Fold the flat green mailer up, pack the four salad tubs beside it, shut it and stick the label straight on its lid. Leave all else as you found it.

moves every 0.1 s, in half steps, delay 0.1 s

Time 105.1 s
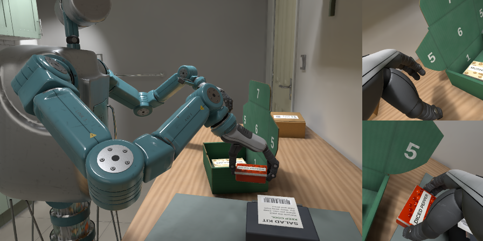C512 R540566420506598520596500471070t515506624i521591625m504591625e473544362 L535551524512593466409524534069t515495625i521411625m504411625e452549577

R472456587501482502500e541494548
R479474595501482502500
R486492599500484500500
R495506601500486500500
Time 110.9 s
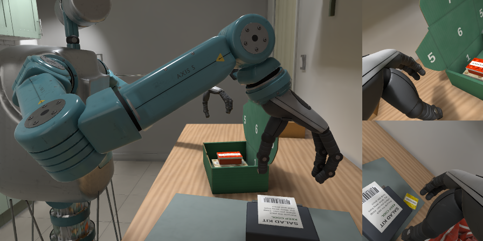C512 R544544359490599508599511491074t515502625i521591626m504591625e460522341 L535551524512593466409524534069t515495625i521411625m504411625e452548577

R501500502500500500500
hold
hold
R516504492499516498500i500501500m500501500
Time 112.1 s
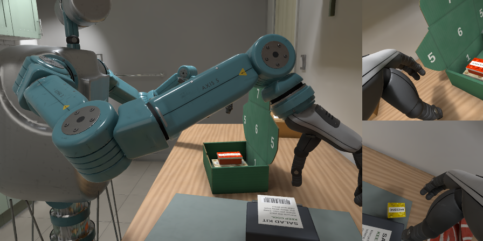C512 R558550354502599511583505444075t515502625i521592626m504592625e469526348 L535551524512593466409524534069t515495625i521411625m504411625e452548577

R526530496499536496500
R522536497498536494500
R516538499500538494500
R510536499501538496500
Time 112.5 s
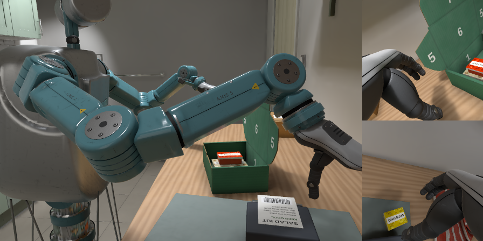C512 R564557353508599510564502424075t515502625i521592626m504592625e474529353 L535551524512593466409524534069t515495625i521411625m504411625e452548577

R508534499501536496500
R507532502500536494500e515510520
R504534501500538494500
R503534501501538496500
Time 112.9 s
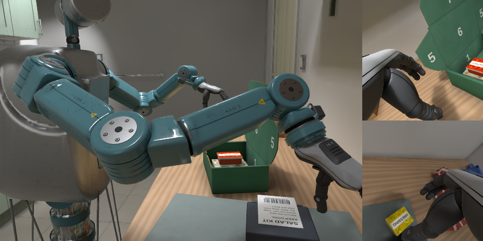C512 R566564353515599507541501409075t515502625i521592626m504592625e477532358 L535551524512593466409524534069t515495625i521411625m504411625e452549577

R501538504501536496500
R501538502499536496500
R499538503499534496500
R499524503499522496500
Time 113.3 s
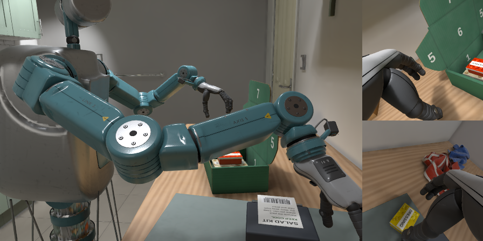C512 R566573353519598503514500401075t515502625i521592626m504592625e481535365 L535551524512593466409524534069t515495625i521411625m504411625e452549577

hold
hold
hold
R504526501501498502500
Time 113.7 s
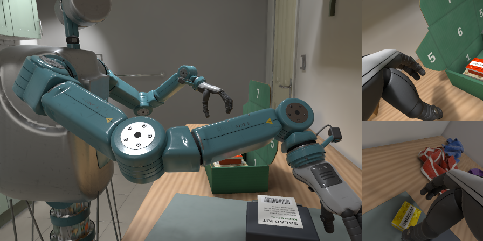C512 R566575353521598501508499400075t515502625i521592626m504592625e482536367 L535551524512593466409524534069t515495625i521411625m504411625e452549577

R506552500
R504556501500498500500
R504542501t500501500i500498500m500497500
R503524501t500507500i500493500m500492500
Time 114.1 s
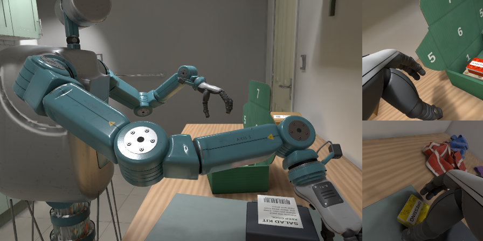C512 R567584353520598502509500400075t515502625i521592626m504592625e482539369 L535551524512593466409524534069t515495625i521411625m504411625e452549577

R502512499t500510500i500489500m500488500
R500506500t500510500i500489500m500488500
R500502500t500509500i500489500m500488500
Rt500509500i500490500m500495500
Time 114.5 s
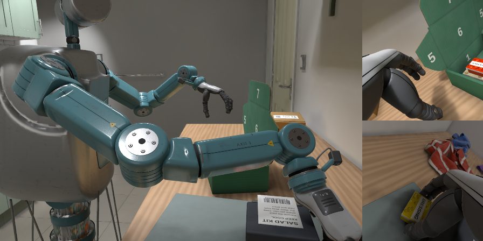C512 R567587353520598502509500400054t515512625i521581626m504580625e482540370 L535551524512593466409524534069t515495625i521411625m504411625e452549577

Rt500497500i500498500m500500499
Rt500502499m500500499
Rt501507499i499497499m500498499
R501494502t501511499i499495499m500496500
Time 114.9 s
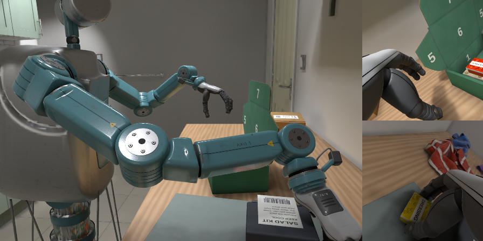C512 R567587353520598502509500400051t515512625i521578626m504578625e482540370 L535551524512593466409524534069t515495625i521411625m504411625e452549577

R503474509500498500500
R509454522500494500500t500511499i500492499m500494499
R521456546500484500500m500494499
R531472570500474500500e516486518
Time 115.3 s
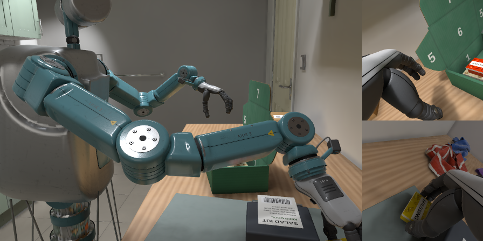C512 R569580356520598502512500401047t515514624i521577625m504576625e483539370 L535551524512593466409524534069t515495625i521411625m504411625e452549577

R536484589500468500500
R536484596502466499500
R519478595502464499500
R497468587500462500500
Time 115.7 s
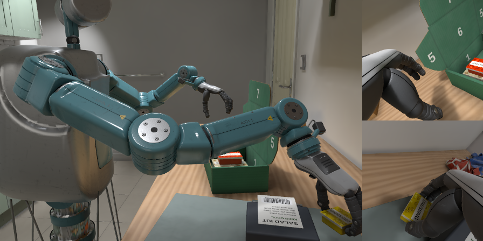C512 R576576376519598507536500407047t515514624i521576625m504576625e487537376 L535551524512593466409524534069t515495625i521411625m504411625e452549577

R473462572500460500500
R456454557500462500500
R435450545501462502500e469500445
R423446540503462501500
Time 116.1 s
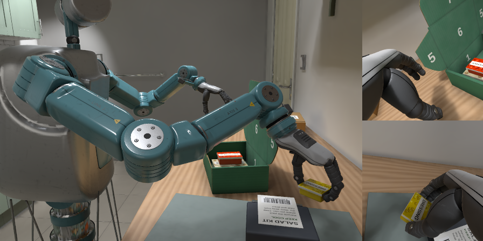C512 R569567391517598512561499421047t515514624i521576625m504575625e484539372 L535551524512593466409524534069t515495625i521411625m504411625e452549577

R419454548503464501500
R423462561501466502500
R434476574501468502500
R447488583501468502500
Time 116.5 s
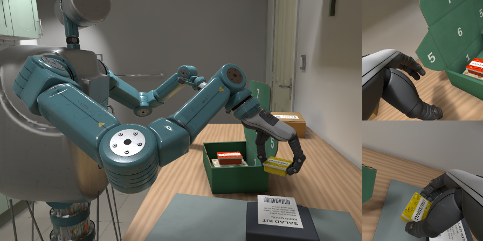C512 R553558403513598516580499440047t515514624i521576625m504576625e478539363 L535551524512593466409524534069t515495625i521411625m504411625e452549577

R460498583501466502500
R469504580501462502500e507504515
R475510584501462502500e510504518
R479512589502462499500
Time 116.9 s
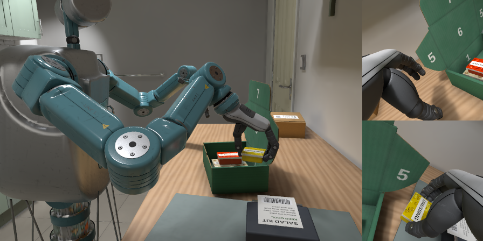C512 R544558421508598519593500463047t515514624i521576625m504576625e478540365 L535551524512593466409524534069t515495625i521411625m504411625e452548577

R481518595502462499500
R483522601501462502500
R486526604501464502500
R488524597502466499500
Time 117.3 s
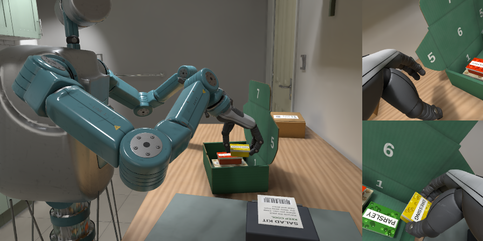C512 R540563445501598520600501494047t515514624i521576625m504576625e483544377 L535551524512593466409524534069t515495625i521411625m504411625e452549577

R492516559502480499500
R498504520
hold
R500500500500500500500
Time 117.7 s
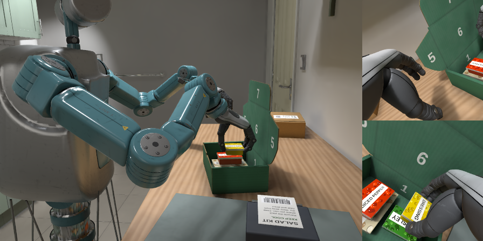C512 R539565453499598521600500502047t515514624i521576625m504576625e484545381 L535551524512593466409524534069t515495625i521411625m504411625e452548577

R500506500500498500500
R500530500500496500500
R499556498500494500500
R499564498500494500500e481520487
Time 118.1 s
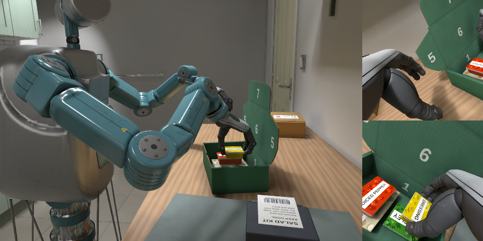C512 R539571453499598521600500505047t515514624i521576625m504576625e482548380 L535551524512593466409524534069t515495625i521411625m504411625e452549577

R500560500e484516490
R502544499
R500528500t500508499i500495499m500496499
R500514500t500503500i500498500m500499500
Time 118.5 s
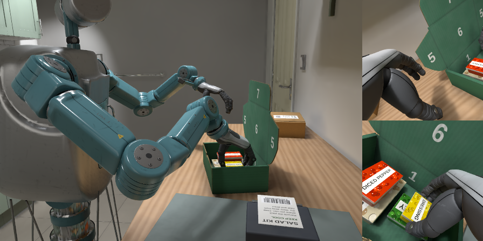C512 R539580453498598521600500507047t515514624i521576625m504576625e480550379 L535551524512593466409524534069t515495625i521411625m504411625e452549577

R500506500t500499500i500501500m500501500
R500502500t500499500i500502500m500502500
Rt500499500i500502500m500502500
Rt500498500i500502500m500503500
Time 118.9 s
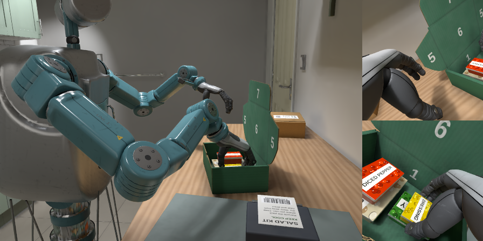C512 R539582453498598521600500507051t515512624i521578625m504577625e479551379 L535551524512593466409524534069t515495625i521411625m504411625e452548577

Rt500495500i500507500m500507500
Rt500494500i500507500m500507500
Rt500497500
hold
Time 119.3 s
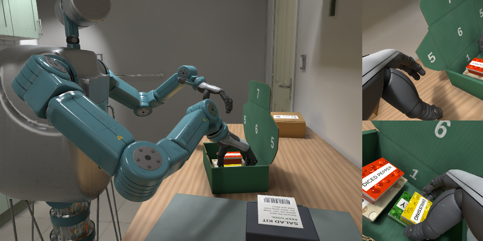C512 R539582453498598521600500507062t515507624i521584625m504584625e479551379 L535551524512593466409524534069t515495625i521411625m504411625e452549577

Rt500501500m500501500
hold
R500494500
R500470500
R501444496499500498500t500498500i500503500m500503500
R501426485499500490500
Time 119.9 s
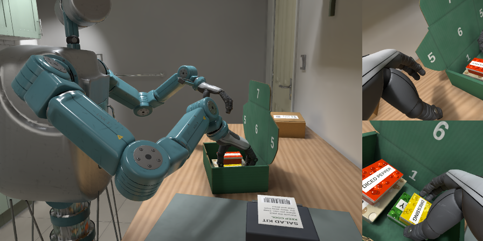C512 R539579453498598521600500507063t515508624i521585625m504585625e480550379 L535551524512593466409524534069t515495625i521411625m504411625e452549577

R501416472498500482500i500502500 L503492495499498496500t500498500i500503500m500503500
R503410463497500478500 L513462470499494485500t500496500i500505500m500505500
R505408456496500476500 L527432447500490475500i500505500
R507412451496500474500e499462458 L534420436501490470500t500496500m500504500
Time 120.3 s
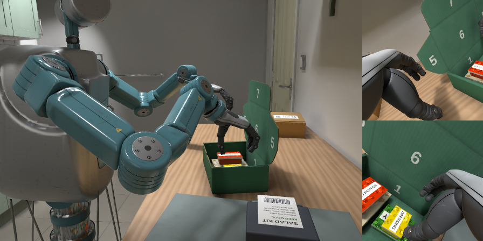C512 R539561447510598519599489507067t515506624i521588625m504588625e481545374 L536547521517593466410528532066t515494625i521413625m504413625e454549576

R512416448496502474500e494462456 L533420434502488468500t501500500m500501500
R519422443496502474500e490466457 L532420432502488468500t501490500i500507500m500503500
R529432440496500474500 L532422432500488468500t500499500i500501500m500501500
R548458440496500474500 L534428430499490471500t500493500i500505500m500503500
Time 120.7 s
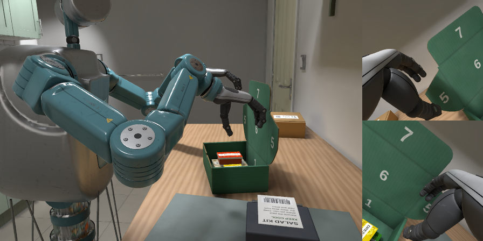C512 R543543436529594516595470506067t515506624i521588625m504588625e480537365 L544530507540586470416548525059t515490625i521417625m505416625e465547567

R565482441498500473500 L535430427499490473500t499503500i500497500m500499500
R576504443496500470500 L537432427501490472500
R579516446496500468500 L540438424500488468500
R580526450496502468500 L545448420499488466500
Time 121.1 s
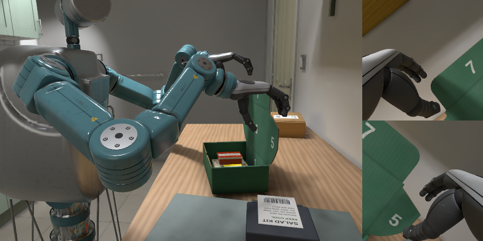C512 R556537423548587513587451508067t515506624i521588625m504588625e475536358 L553514492560576474426565519055t515488625i521418625m505417625e476544553

R574528457497502472500 L551460418499488466500e531476439
R545520477497500484500 L560478419500488468500e527468453
R515508493 L558494428501490470500e518482446
L536502456501494483500
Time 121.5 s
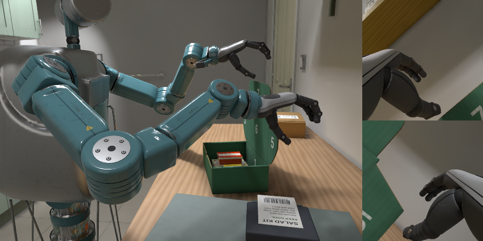C512 R571542414563577511576436509067t515506624i521588625m504588625e472540357 L566504473580557481444582512058t515489625i521417625m505417625e484539535

L512502485
R499500503
hold
hold
